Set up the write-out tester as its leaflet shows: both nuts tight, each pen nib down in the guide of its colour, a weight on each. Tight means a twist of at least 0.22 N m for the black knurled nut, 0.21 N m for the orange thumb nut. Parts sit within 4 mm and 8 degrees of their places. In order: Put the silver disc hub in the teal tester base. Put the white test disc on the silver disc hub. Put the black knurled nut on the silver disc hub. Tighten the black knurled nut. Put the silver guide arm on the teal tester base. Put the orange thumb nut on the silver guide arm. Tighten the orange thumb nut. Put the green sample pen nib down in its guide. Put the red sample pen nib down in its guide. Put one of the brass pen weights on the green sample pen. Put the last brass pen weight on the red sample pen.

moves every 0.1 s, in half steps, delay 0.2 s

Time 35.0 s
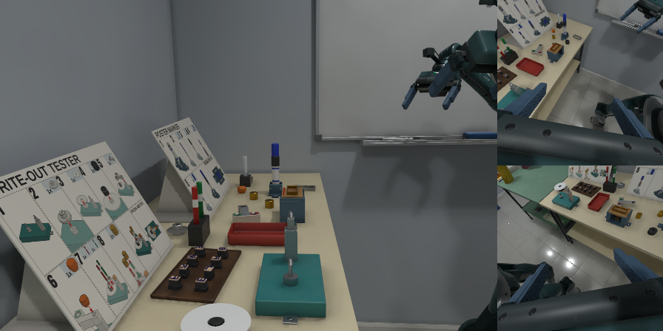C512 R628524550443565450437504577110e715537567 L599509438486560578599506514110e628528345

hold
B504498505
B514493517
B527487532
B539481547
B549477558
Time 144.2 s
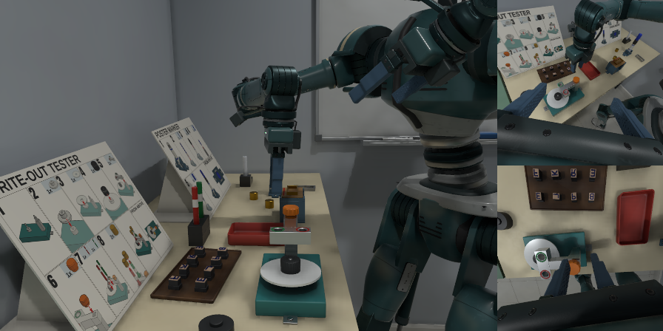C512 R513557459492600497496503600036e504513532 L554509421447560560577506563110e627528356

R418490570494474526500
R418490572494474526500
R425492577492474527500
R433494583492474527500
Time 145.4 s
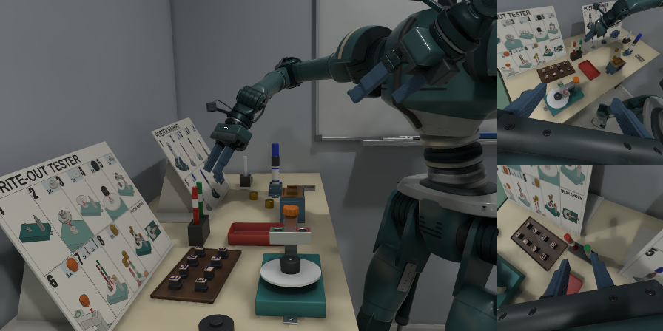C512 R478559511451579463441501580036e537497594 L554509421447560560577506563110e627528356

hold
R500500498500500500500
hold
R494508493
R486522485499500502500
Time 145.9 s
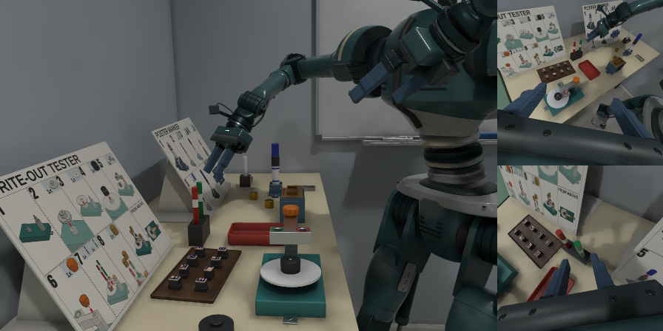C512 R478560515450577460437500578036e542494597 L554509421447560560577506563110e627528356

R481534480
R479536480
R477534483
R477532483
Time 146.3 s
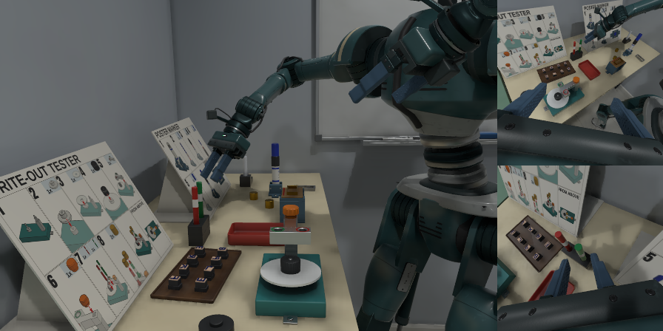C512 R475564512449576460437500578036e539497595 L554509421447560560577506563110e627528356

R480532484e475518479
R480532484e475514479
R483522488
hold
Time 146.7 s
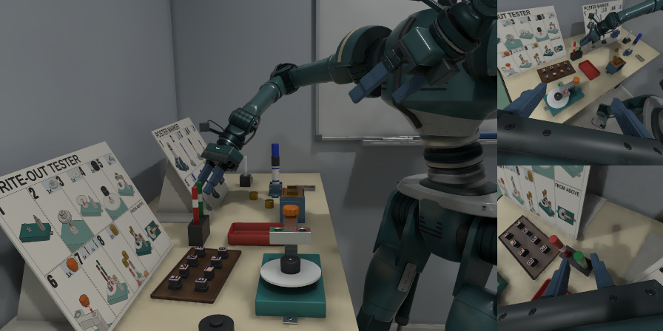C512 R471572508450576460437500578036e533502591 L554509421447560560577506563110e627528356

R500502500
hold
hold
R500500500500500500464
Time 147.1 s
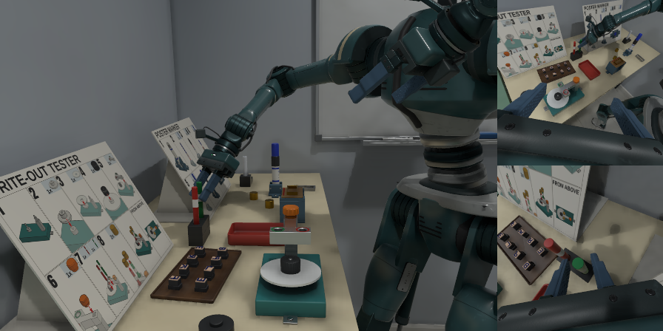C512 R469575507449576460437500578036e531503589 L554509421447560560577506563110e627528356

hold
hold
hold
hold
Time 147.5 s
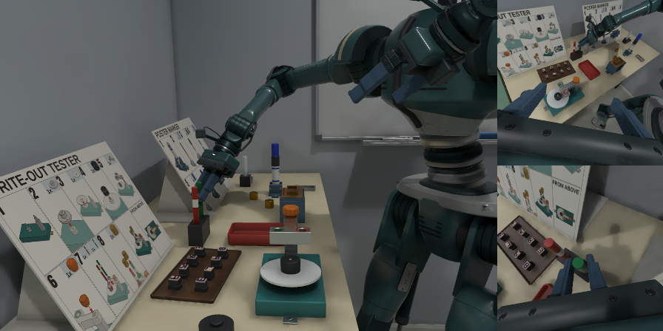C512 R469575506449576460437500578022e531503589 L554509421447560560577506563110e627528356

hold
R500486500
R500462500
R502440500
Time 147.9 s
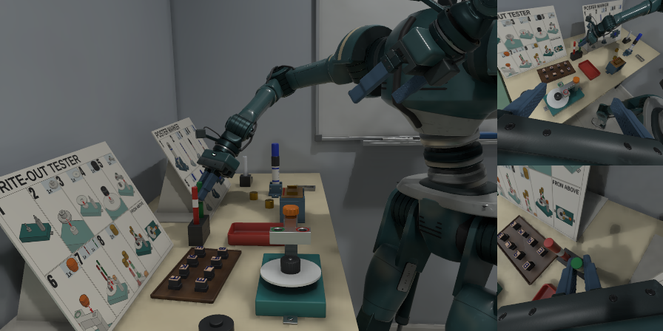C512 R469574507449576460437500578013e531503589 L554509421447560560577506563110e627528356

R500430500
R510432489503498497500
R525440476506494492500
R543454457511488487500
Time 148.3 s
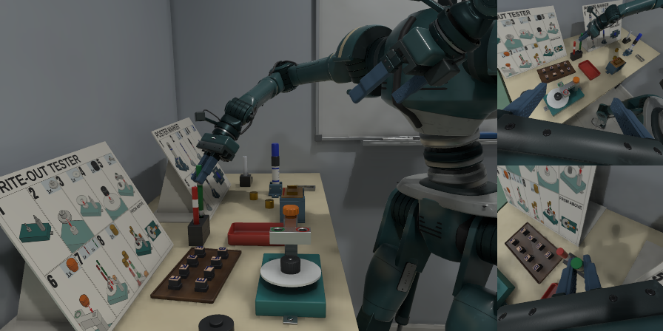C512 R469564507449576460437500578013e533500591 L554509421447560560577506563110e627528356

R560466439514482482500
R571472426516478482500
R572476422512474483500
R572476422509472486500e449500448
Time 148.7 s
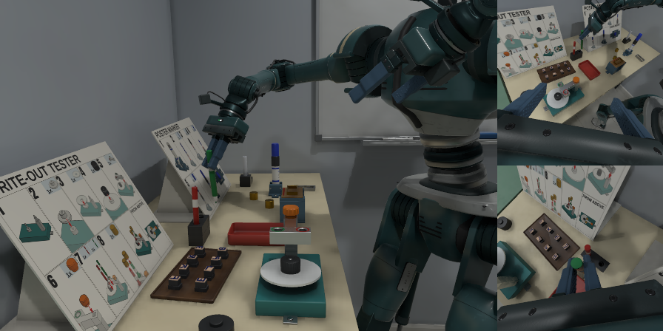C512 R479552496461584462430499571013e529499588 L554509421447560560577506563110e627528356

R572476422503470487500e456502451
R572472422500468490500e460502450
R573470424496466491500
R571466426492466494500
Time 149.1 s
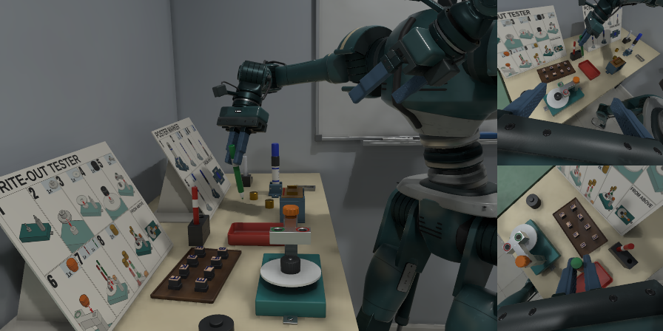C512 R493548482476589462418503557013e518500577 L554509421447560560577505563110e627528356

R573464426489466496500
R575464427487468499500
R578466429484470504500
R579478432481474508500
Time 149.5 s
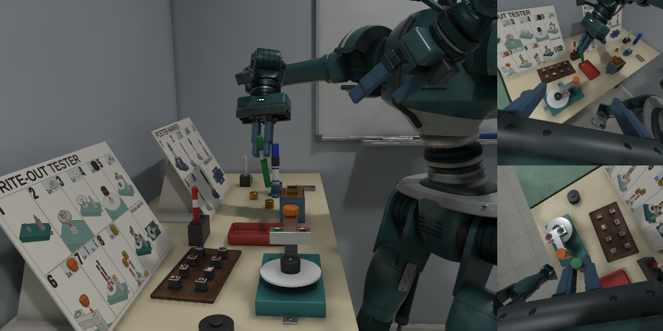C512 R511540464493588452406509532013e511501566 L554509421447560560577506563110e627528356

R578498439480478513500e483514453
R570514449483484514500
R553520463485492514500
R532518478490498511500
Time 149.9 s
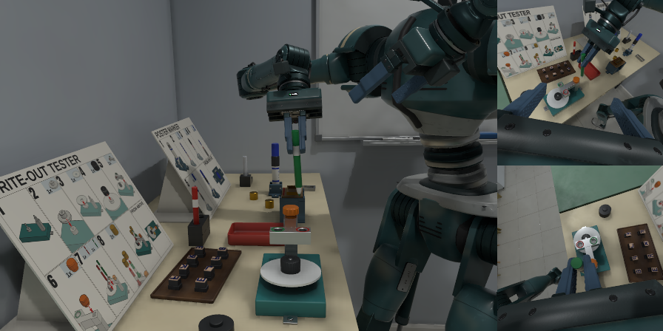C512 R528537450496580440401505513013e506503555 L554509421447560560577506563110e627528356

R515510492495500505500
hold
hold
R500500500
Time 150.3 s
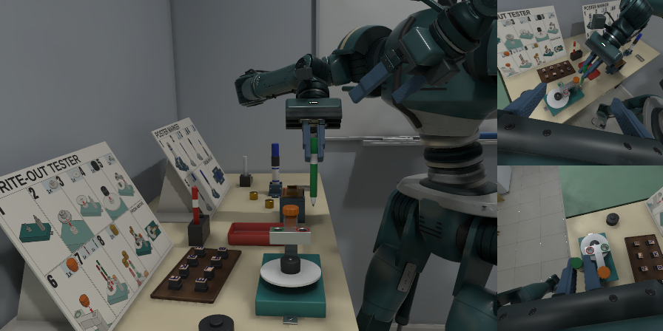C512 R534540446493576436401500511013e505508549 L554509421447560560577506563110e627528356

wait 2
R486500491500500498500
R473500482
R466500477500500498500
R464498476
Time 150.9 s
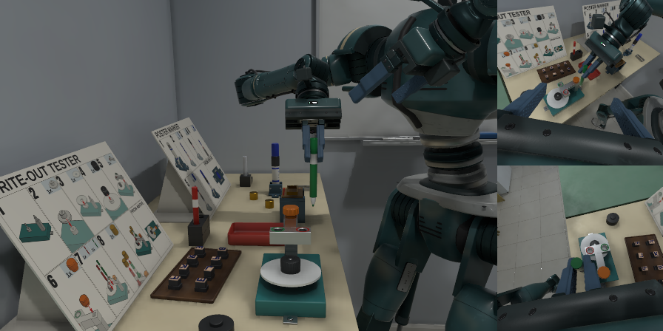C512 R533540445493576436401500511013e505508549 L554509421447560560577506563110e627528356

R463498474
R463500472
R463504472
R463508474
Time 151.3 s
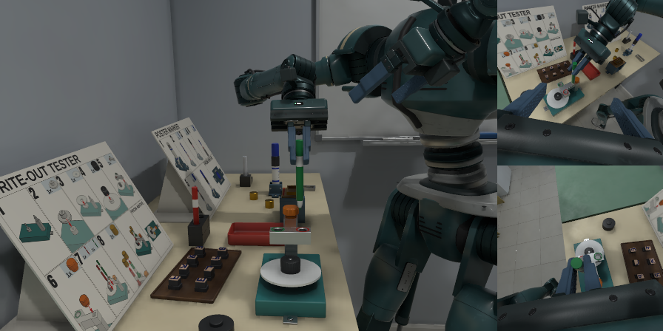C512 R525540440494576436401501511013e505508546 L554509421447560560577506563110e627528356

R468518479e498500484
R473524482
R480520486
R488516491
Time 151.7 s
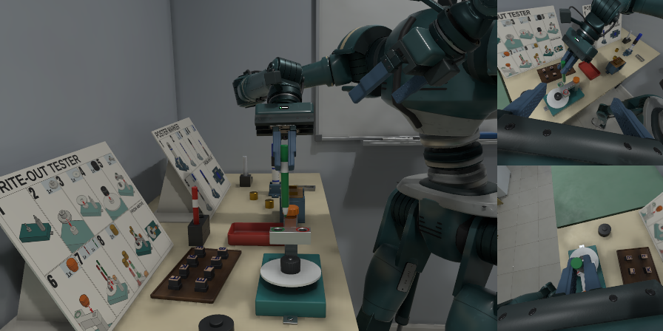C512 R518542434494576436401501511013e504508543 L554509421447560560577506563110e627528356

R495518497
R498522500
R500526500
R500526500
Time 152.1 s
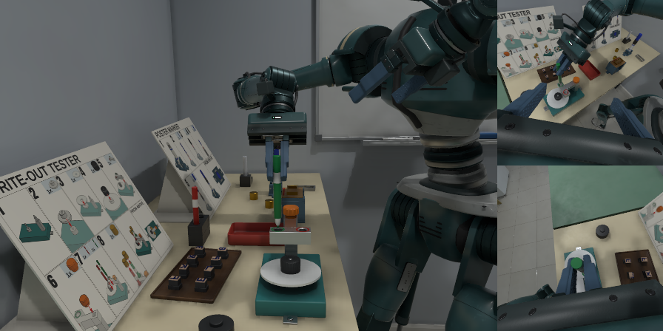C512 R515546432494576435401501511013e504510541 L554509421447560560577506563110e627528356

R500524500
R500518500
R500510500
R500504500
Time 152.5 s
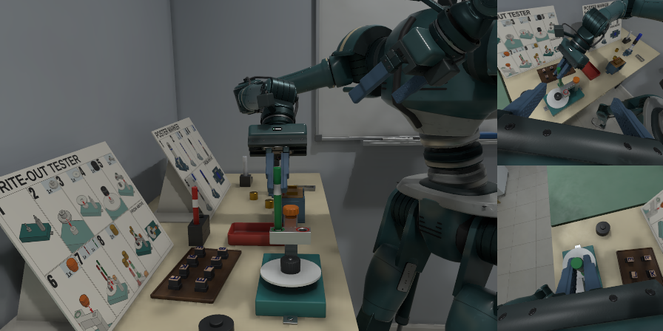C512 R515551432494576435401501511013e505513542 L554509421447560560577506563110e627528356

hold
hold
R500516500
R500534500
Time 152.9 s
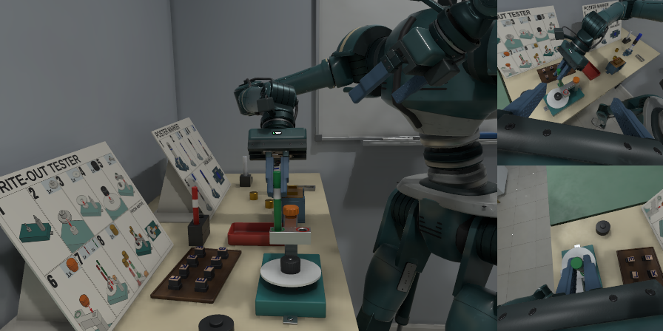C512 R515553432494576435401501511013e505513542 L554509421447560560577506563110e627528356

R500542500
R500540500
R500530500
R500516500
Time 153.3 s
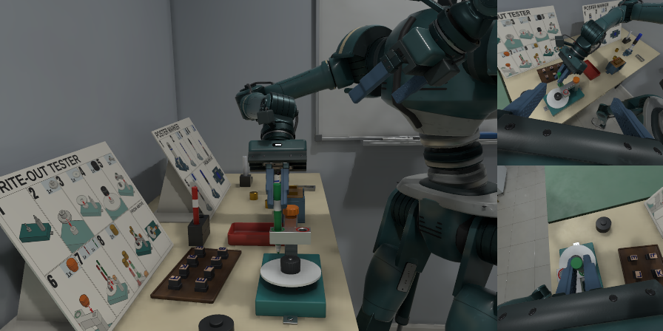C512 R515559432494576435401501511013e506516542 L554509421447560560577506563110e627528356

R498506500
hold
hold
R500502500500500500515
hold
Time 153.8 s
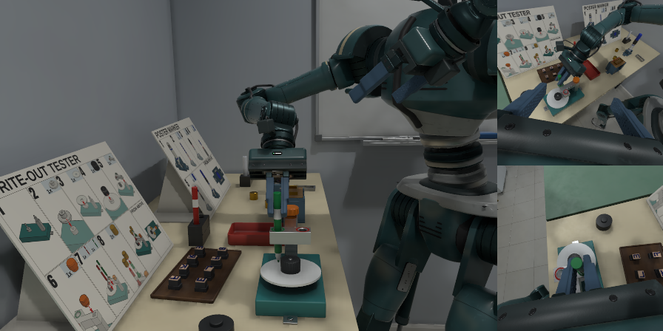C512 R515562432494576435401501511013e507518542 L554509421447560560577506563110e627528356

hold
hold
R500488510
R502468526
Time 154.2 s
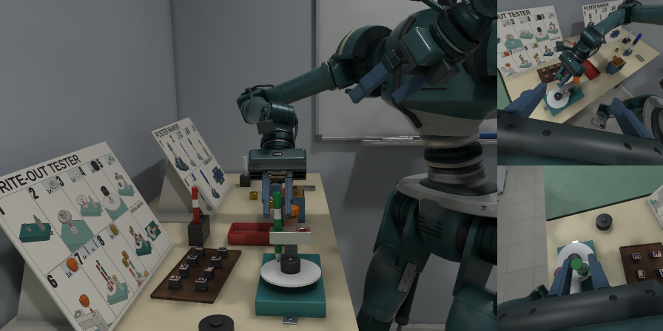C512 R515563432494576435401501511028e507519542 L554509421447560560577506563110e627528356

R498456546500502500508e500466543
R491460558502508500500
R474476572504516499500
R454496585504526499500
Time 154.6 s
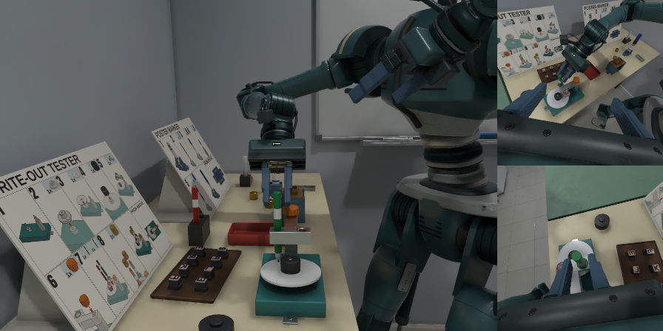C512 R515557437493576435401501512029e507515548 L554509421447560560577506563110e627528356

R439508592503534497500
R436512597503536497500
R436510597504536499500
R436508597504536499500e540476565
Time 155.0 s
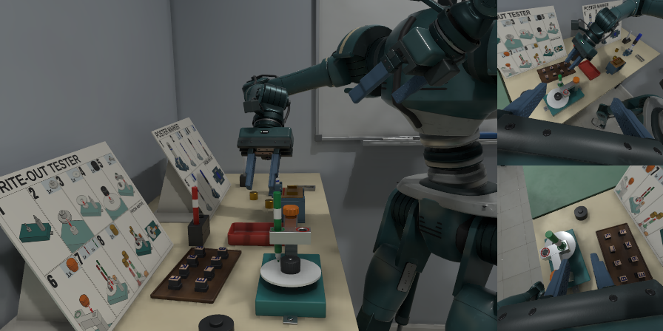C512 R506555455483578439404502529036e512511563 L554509421447560560577506563110e627528356

R436508597506536499500e539472561
R436508597506536499500e537470553
R438510596504536499500
R440512596504536499500
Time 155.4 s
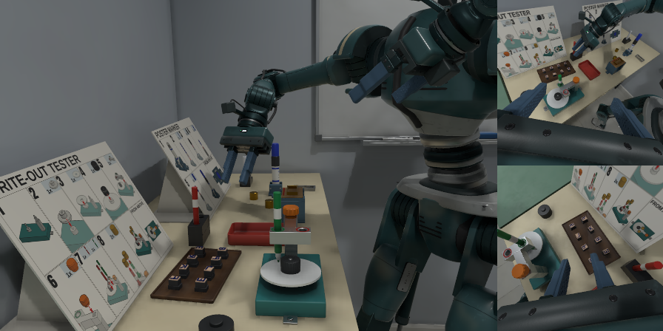C512 R492557476469580448416501553036e520506578 L554509421447560560577505563110e627528356

R446514584504532499500
R456512568504526499500
R473508543502516500500
R488504519
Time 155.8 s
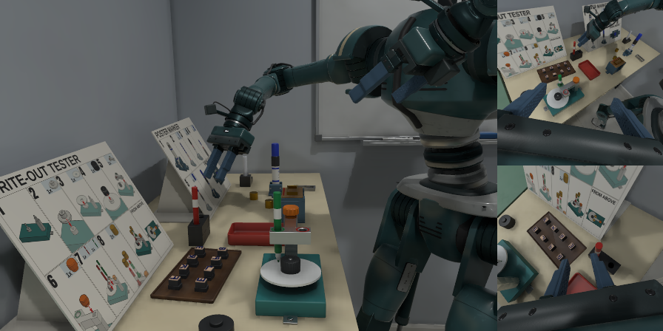C512 R480559493458581459430500571036e528502587 L554509421447560560577506563110e627528356

hold
hold
hold
hold
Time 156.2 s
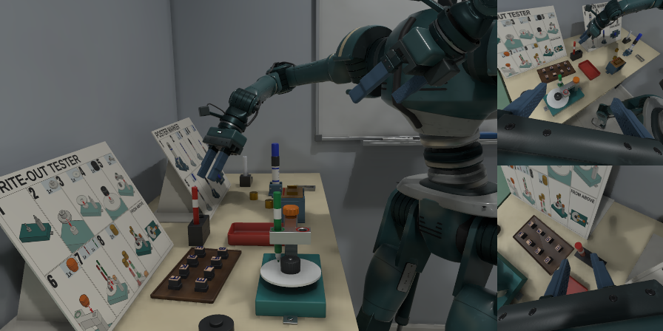C512 R475560501455582464437500578036e530501588 L554509421447560560577506563110e627528356

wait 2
Re504518499
Re506526499
Re508528500
Re508526500
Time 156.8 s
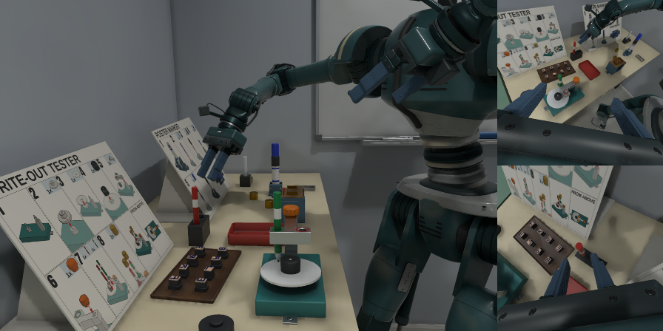C512 R475560501455582464437500578036e530502588 L554509421447560560577506563110e627528356

Re508528498
R500500500e510532500
Re509534496
Re511538495
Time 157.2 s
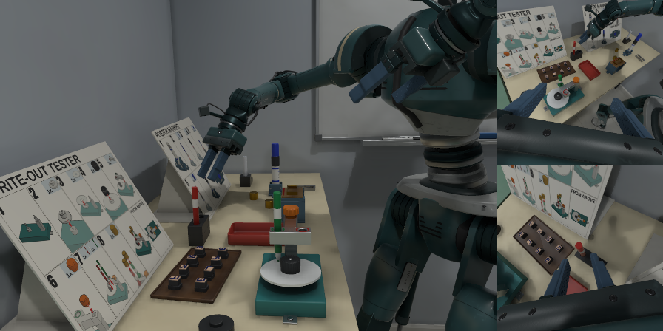C512 R475560501455582464437500578036e532508589 L554509421447560560577506563110e627527356

R500500500e510540491
Re514548491
Re515554486
Re518560481
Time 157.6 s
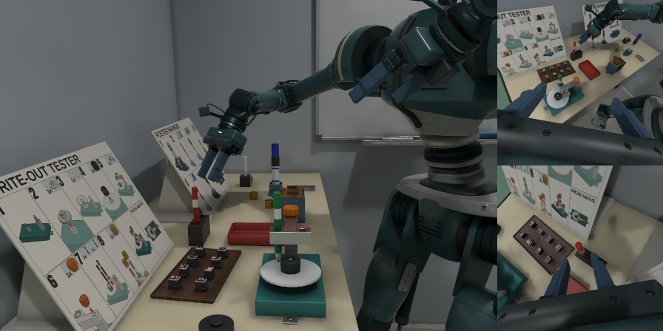C512 R475560501455582464437500578036e534516588 L554509421447560560577506563110e627528356

R500500500502500500500e519564475
Re521568468
R500502500e524570464
R500502502e525570457
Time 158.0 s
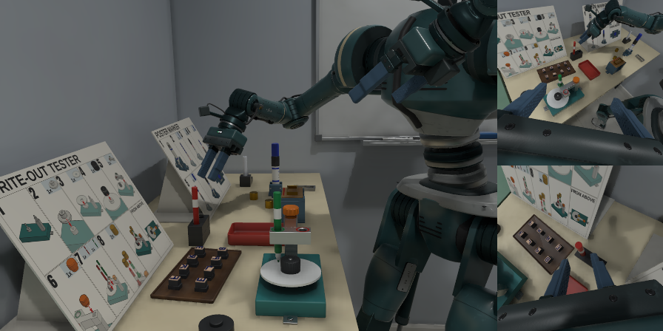C512 R475560501455582464437500578036e538528584 L554509421447560560577506563110e627528356

Re517548467
hold
R500500500500502500500
hold
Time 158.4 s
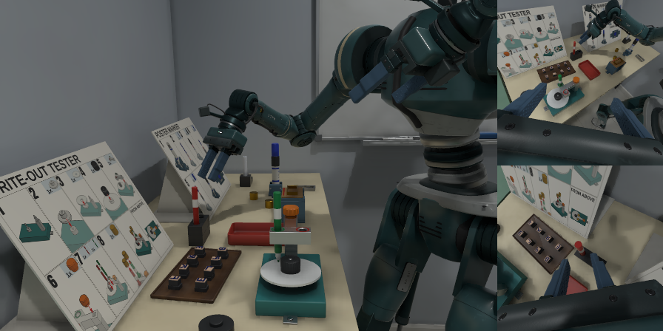C512 R475560501455582464437500578036e543542577 L554509421447560560577506563110e627528356

hold
R492516492
R482530484500498498500
R477536481
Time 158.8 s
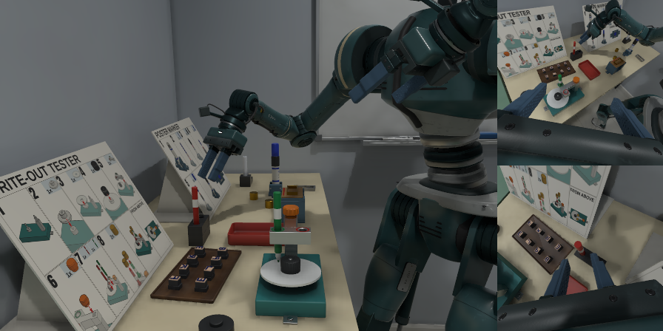C512 R475560501455582464438500578036e543542576 L554509421447560560577506563110e627527356

R478534485
R482534486
R482534486
R482532486
